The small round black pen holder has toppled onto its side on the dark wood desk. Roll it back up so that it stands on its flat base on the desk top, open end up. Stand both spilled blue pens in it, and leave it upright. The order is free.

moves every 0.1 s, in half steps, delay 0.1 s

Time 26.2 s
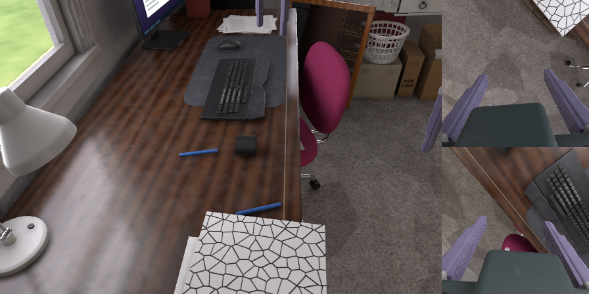C540 R526594490500600500438500579080e539527544 L576589342500600500438500579080e627529362

hold
R500502500 L500502500
R500510500e500510500 L500510500e500510500
R500520500e500520500 L500520500e500520500
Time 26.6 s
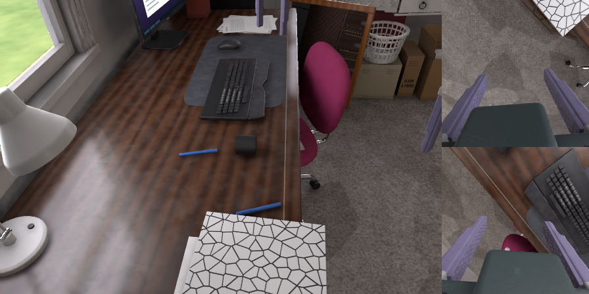C540 R526594490500600500438500579080e539527544 L576589342500600500438500579080e627529362

R500530500e500530500 L500528500e500530500
R500536500e500536500 L500536500e500536500
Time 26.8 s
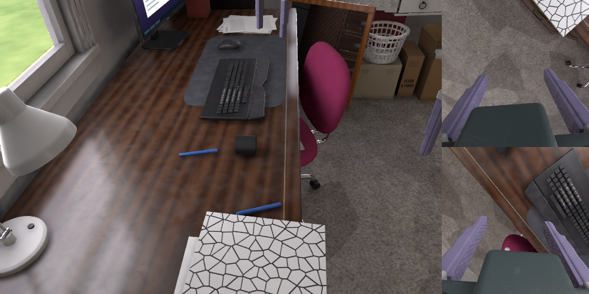C540 R526596490500600500438500579080e539529544 L576591342500600500438500579080e627531362

R500546500e500542500 L500546500e500542500
R500554500e500548500 L500554500e500548502
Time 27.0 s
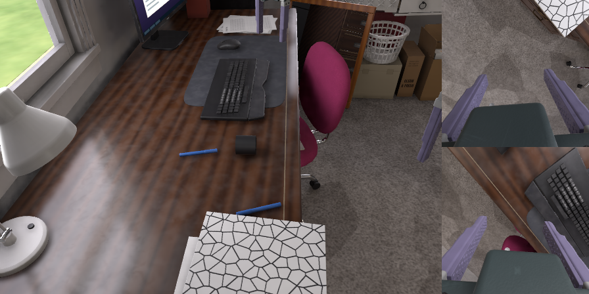C540 R526600490500600500438500579080e539532544 L576595342500600500438500579080e627534362

R500552500e500548500 L500552500e500548502
R500546500e500546500 L500546500e500546500
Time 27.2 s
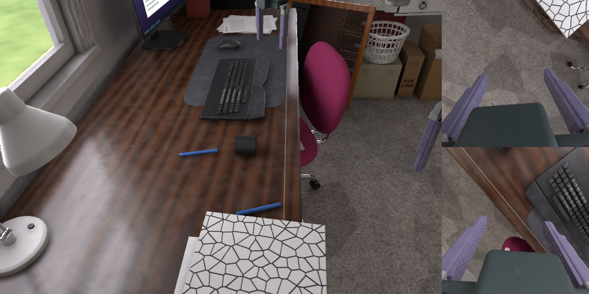C540 R526605490500600500438500579080e539537543 L576600342500600500438500579080e627539362

R500544500e500546500 L500546500e500546500
R500544500e500546500 L500546500e500546500
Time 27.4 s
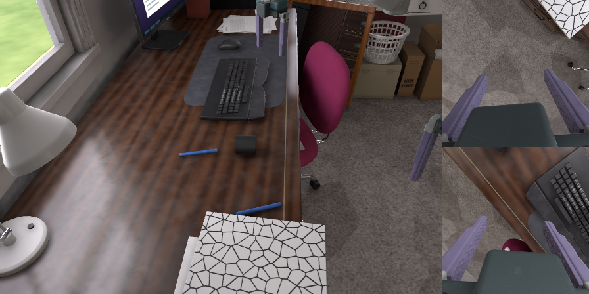C540 R526610490500600500438500579080e539542544 L576605342500600500438500579080e627544362

R500546498e500546500 L500546500e500544500
R500542498e500542500 L500542500e500542500
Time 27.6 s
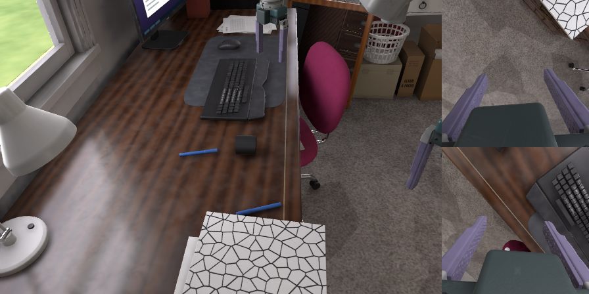C540 R526615490500600500438500579080e539547544 L576610342500600500438500579080e627549362

R500540500e500540500 L500540500e500542500
R500542500e500540500 L500542500e500542500
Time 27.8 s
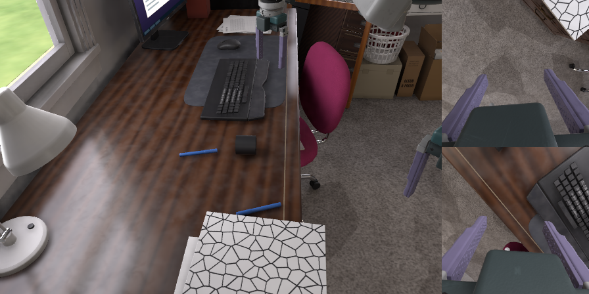C540 R526620490500600500438500579080e539552543 L576615342500600500438500579080e627553362

R500544500e500542500 L500542500e500542500
R500540500e500542500 L500540500e500540500
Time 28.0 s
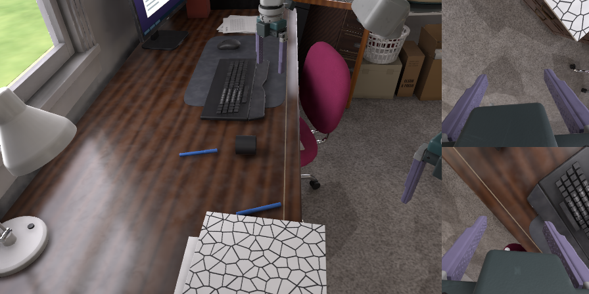C540 R526623490500600500438500579080e539556543 L576618342500600500438500579080e627558362

R500540500e500542500 L500540500e500542500
R500540500e500540500 L500540500e500542500
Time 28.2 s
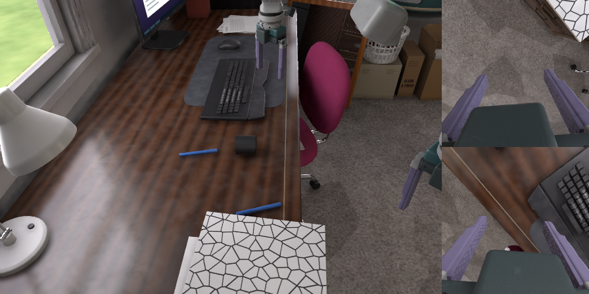C540 R526628490500600500438500579080e539560543 L576623342500600500438500579080e627562362

R500538500e500538500 L500538500e500540500
R500540500e500540500 L500540500e500540500
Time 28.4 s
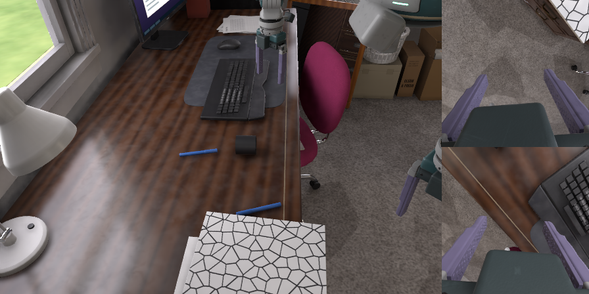C540 R526632490500600500438500579080e539564543 L576627342500600500438500579080e627566362

R500540500e500542500 L500540500e500540500
R500540500e500542500 L500540500e500540500
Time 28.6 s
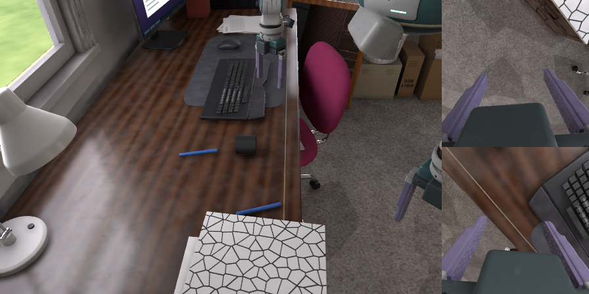C540 R526636490500600500438500579080e539568543 L576631342500600500438500579080e627570362

R500540500e500540500 L500540500e500540500
R500540500e500540500 L500540500e500540500
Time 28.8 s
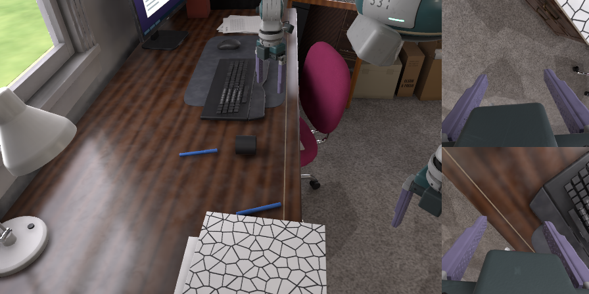C540 R526640490500600500438500579080e539573543 L576635342500600500438500579080e627574362

R500540500e500540500 L500542500e500540500
R500540500e500540500 L500540500e500540500
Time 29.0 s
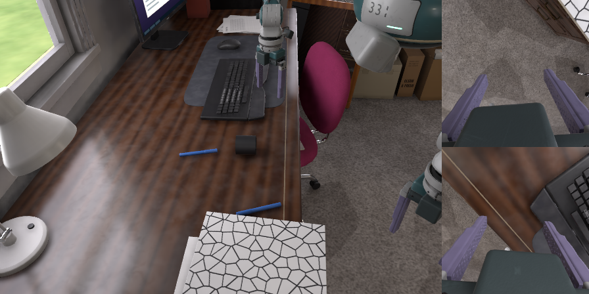C540 R526645490500600500438500579080e539577543 L576640342500600500438500579080e627579362

R500540500e500540500 L500540500e500540500
R500540500e500540500 L500540500e500540500
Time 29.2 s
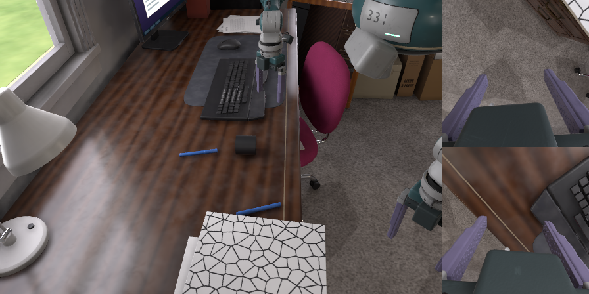C540 R526649490500600500438500579080e539581543 L576644342500600500438500579080e627583362

R500536500e500538500 L500538500e500540500
R500530500e498536500 L500530500e502536498
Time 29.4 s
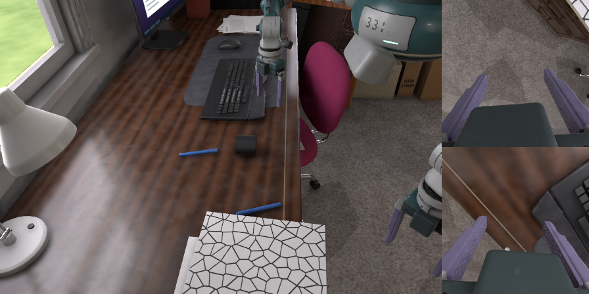C540 R526653490500600500438500579080e539585543 L576648342500600500438500579080e627587362

R500520500e498528500 L500518500e502526498
R500510500 L500508500
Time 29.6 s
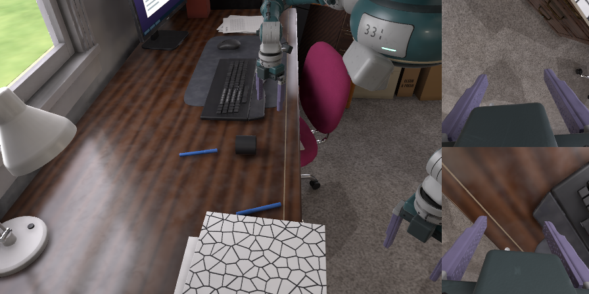C540 R526656490500600500438500579080e539589544 L576651342500600500438500579080e627591362

hold
hold
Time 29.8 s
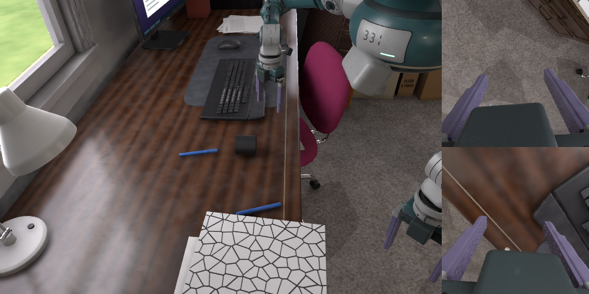C540 R526657490500600500438500579080e539591544 L576652342500600500438500579080e627592362

hold
hold
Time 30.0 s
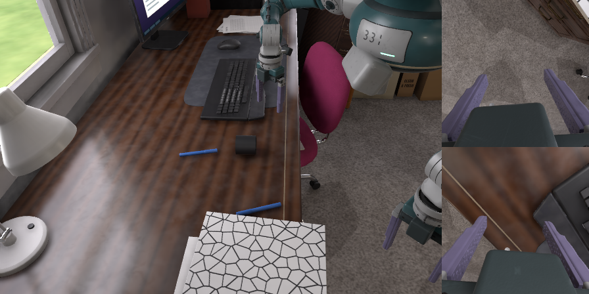C540 R526657490500600500438500579080e539590544 L576652342500600500438500579080e627592362

R491504483498508504500
R481506465497518510500
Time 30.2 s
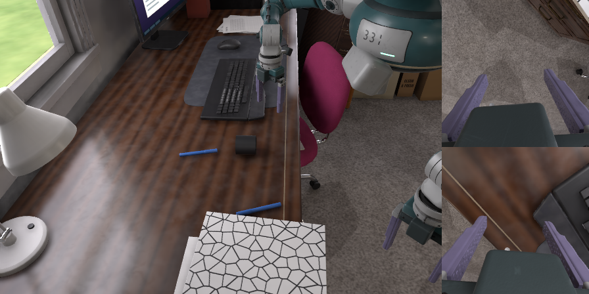C540 R526657490500600500439500579080e539590544 L576652342500600500438500579080e627592362

R470504440495526516500e493582452
R466504420493532521500
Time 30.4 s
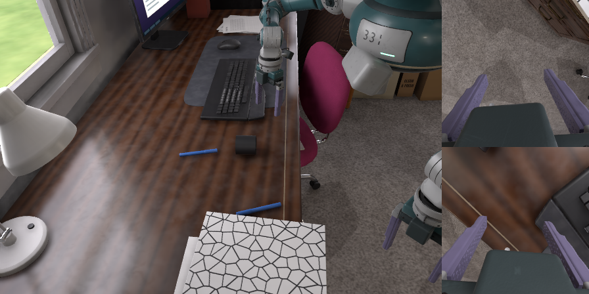C540 R523658485495600499445498584080e537593541 L575652342500600500438500579080e627592362

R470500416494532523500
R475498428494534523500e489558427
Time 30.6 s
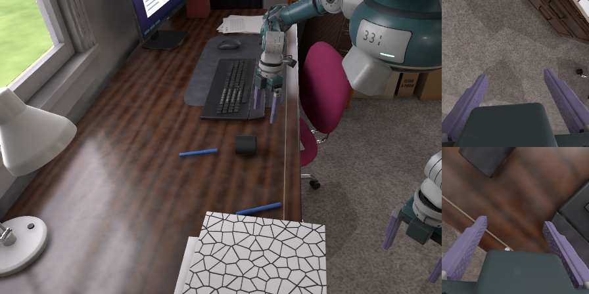C540 R520658477488599498455497589080e537604535 L576652342500600500438500579080e627592362

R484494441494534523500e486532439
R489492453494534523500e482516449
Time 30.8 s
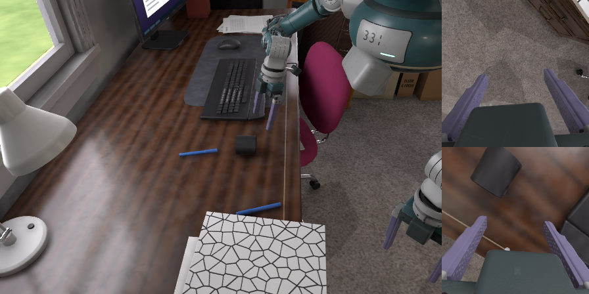C540 R518658470480598498467495594080e535611527 L575652342500600500438500579080e627592362

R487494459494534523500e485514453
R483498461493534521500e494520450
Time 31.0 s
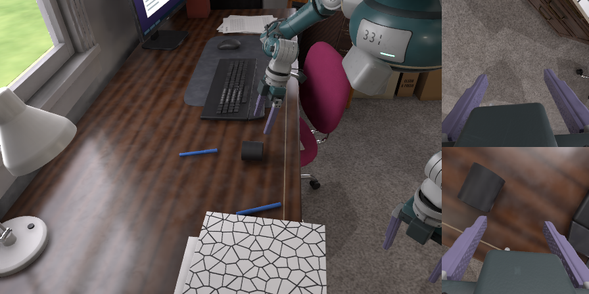C540 R517657465472596499479495598080e534613521 L576652342500600500438500579080e627592362

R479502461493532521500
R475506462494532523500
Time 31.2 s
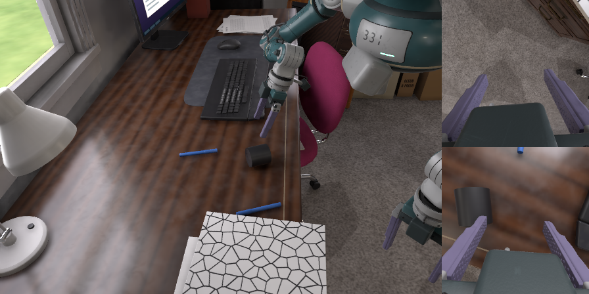C540 R515657461465594501491496600080e533615516 L576652342500600500438500579080e627592362

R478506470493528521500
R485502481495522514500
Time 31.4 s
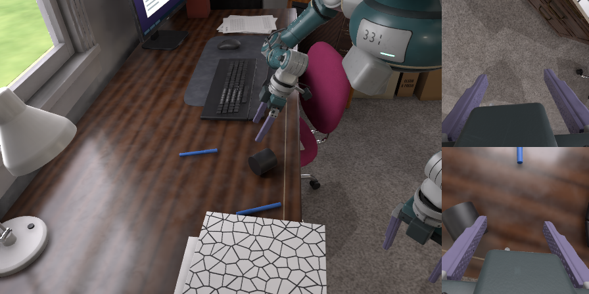C540 R513658458459591503500497600080e534617510 L576652342500600500438500579080e627592362

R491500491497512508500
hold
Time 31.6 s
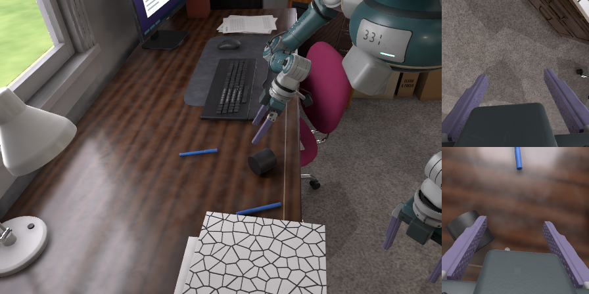C540 R511658456455589505509499600080e534619507 L576652342500600500438500579080e627592362

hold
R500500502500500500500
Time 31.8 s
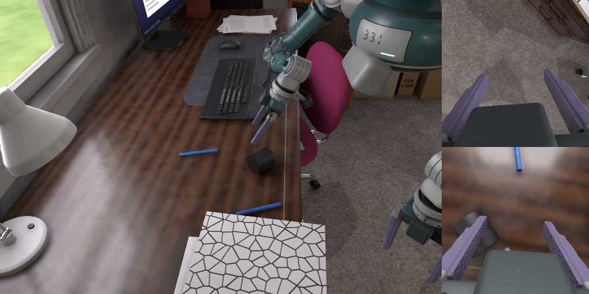C540 R511658455453588505511500599080e535619506 L576652342500600500438500579080e627592362

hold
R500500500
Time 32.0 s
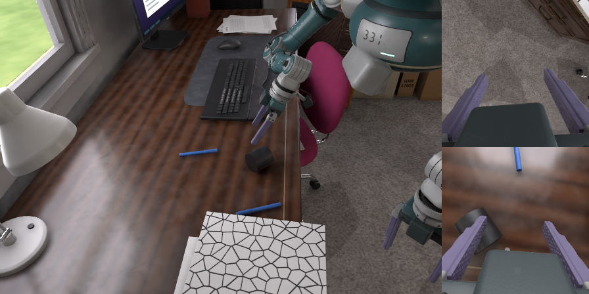C540 R511658455453588505511500599080e535619506 L576652342500600500438500579080e627592362

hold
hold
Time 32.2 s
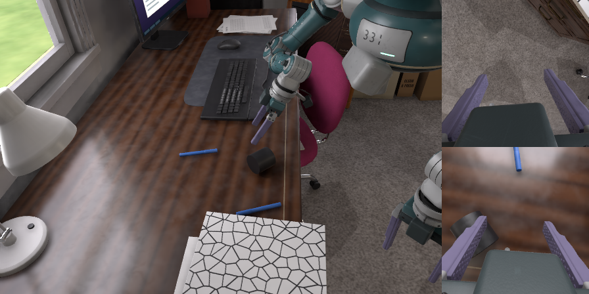C540 R511658455453588505511500599080e535619506 L576652342500600500438500579080e627592362

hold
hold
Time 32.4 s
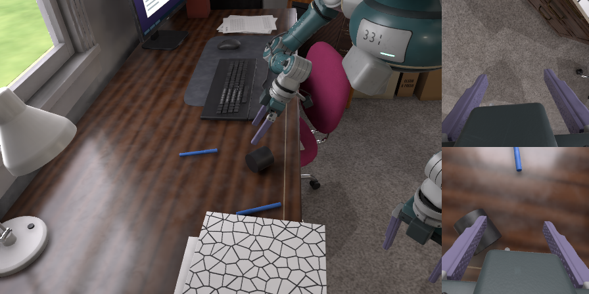C540 R511658455453588505511500599080e535619506 L576652342500600500438500579080e627592362

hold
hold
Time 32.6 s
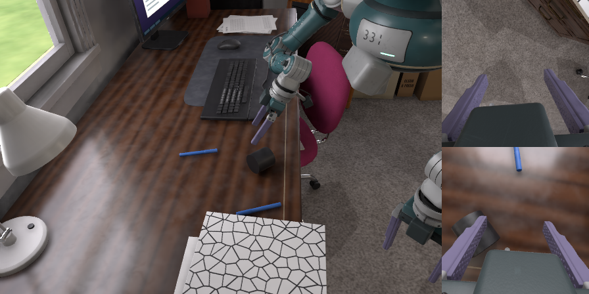C540 R511658455453588505511500599080e535619506 L576652342500600500438500579080e627592362

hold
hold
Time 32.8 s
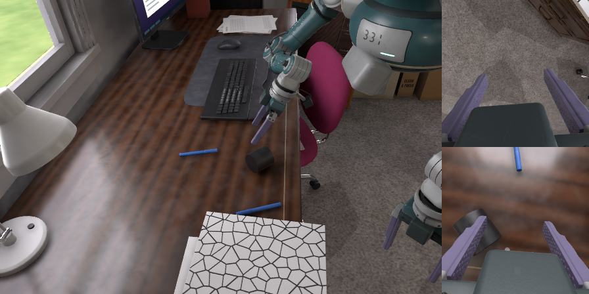C540 R511658455453588505511500599080e535619506 L576652342500600500438500579080e627592362

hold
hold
